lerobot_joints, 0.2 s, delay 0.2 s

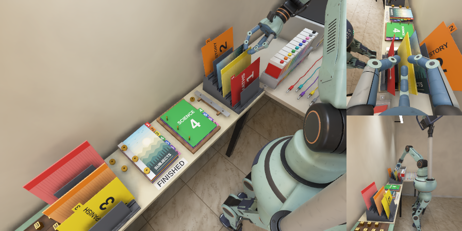R joints 53 45 85 40 92 -38, 383 -261 236, 15 80 -58, 88 -37 -29, 19, tips 0 -18 147, 15 9 146, -15 9 146. Torso joints 316. Base. Camera 59 434 803, 45 -35 -82, -68 -73 -6
{"j1.pos": 52.8, "j2.pos": 45.2, "j3.pos": 85.0, "j4.pos": 40.0, "j5.pos": 92.1, "j6.pos": -38.3, "grip.pos": 13, "thumb_x.pos": 0.0, "thumb_y.pos": -17.8, "thumb_z.pos": 146.5, "index_x.pos": 15.0, "index_y.pos": 8.7, "index_z.pos": 146.3, "middle_x.pos": -15.0, "middle_y.pos": 9.0, "middle_z.pos": 146.5, "t1.pos": 316.5, "forward.pos": 0.0, "left.pos": 0.0, "turn_left.pos": 0.0}

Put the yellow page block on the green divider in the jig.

{"j1.pos": 50.7, "j2.pos": 51.5, "j3.pos": 68.7, "j4.pos": 33.4, "j5.pos": 93.3, "j6.pos": -46.2, "grip.pos": 13, "thumb_x.pos": 0.0, "thumb_y.pos": -18.5, "thumb_z.pos": 145.9, "index_x.pos": 14.9, "index_y.pos": 8.8, "index_z.pos": 146.3, "middle_x.pos": -15.0, "middle_y.pos": 8.9, "middle_z.pos": 146.3, "t1.pos": 316.4, "forward.pos": 0.1, "left.pos": 0.0, "turn_left.pos": 0.0}
